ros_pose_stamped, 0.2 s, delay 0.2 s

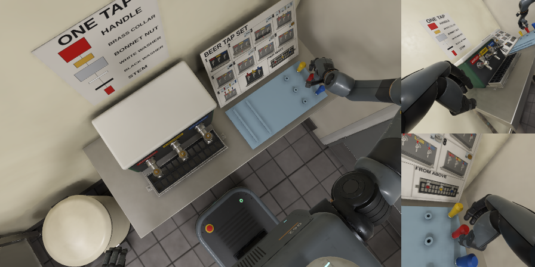R 388 -614 890, 0 0 -100, 71 -70 0, 34, tips 17 21 123, 26 72 124, 6 72 125, -13 41 67. L 330 371 976, 37 -39 -84, -61 59 -53, 22, tips 17 -27 123, 25 -66 124, 6 -66 125, -14 -66 121. Base. Camera 316 44 2107, 15 -13 -98, -65 -76 0
right_pose: {position: {x: 0.3881, y: -0.6141, z: 0.8899}, orientation: {x: 0.922, y: 0.387, z: 0.002, w: 0.002}}
right_gripper: {position: 0.0342}
right_thumb: {thumb_x: 0.0170, thumb_y: 0.0214, thumb_z: 0.1234}
right_index: {index_x: 0.0258, index_y: 0.0721, index_z: 0.1245}
right_middle: {middle_x: 0.0056, middle_y: 0.0720, middle_z: 0.1249}
right_ring: {ring_x: -0.0131, ring_y: 0.0405, ring_z: 0.0671}
left_pose: {position: {x: 0.3304, y: 0.3707, z: 0.9762}, orientation: {x: -0.371, y: 0.886, z: -0.260, w: 0.100}}
left_gripper: {position: 0.0220}
left_thumb: {thumb_x: 0.0165, thumb_y: -0.0274, thumb_z: 0.1232}
left_index: {index_x: 0.0252, index_y: -0.0659, index_z: 0.1245}
left_middle: {middle_x: 0.0056, middle_y: -0.0658, middle_z: 0.1249}
left_ring: {ring_x: -0.0143, ring_y: -0.0662, ring_z: 0.1210}
base: {forward: 0.0000, left: 0.0000, turn_left: 0.000}

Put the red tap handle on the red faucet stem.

right_pose: {position: {x: 0.3874, y: -0.6136, z: 0.8711}, orientation: {x: 0.922, y: 0.386, z: 0.002, w: 0.002}}
right_gripper: {position: 0.0339}
right_thumb: {thumb_x: 0.0169, thumb_y: 0.0217, thumb_z: 0.1234}
right_index: {index_x: 0.0256, index_y: 0.0722, index_z: 0.1244}
right_middle: {middle_x: 0.0056, middle_y: 0.0719, middle_z: 0.1249}
right_ring: {ring_x: -0.0131, ring_y: 0.0405, ring_z: 0.0673}
left_pose: {position: {x: 0.3299, y: 0.3709, z: 0.9760}, orientation: {x: -0.371, y: 0.886, z: -0.260, w: 0.100}}
left_gripper: {position: 0.0222}
left_thumb: {thumb_x: 0.0168, thumb_y: -0.0268, thumb_z: 0.1229}
left_index: {index_x: 0.0248, index_y: -0.0660, index_z: 0.1244}
left_middle: {middle_x: 0.0056, middle_y: -0.0656, middle_z: 0.1247}
left_ring: {ring_x: -0.0140, ring_y: -0.0659, ring_z: 0.1210}
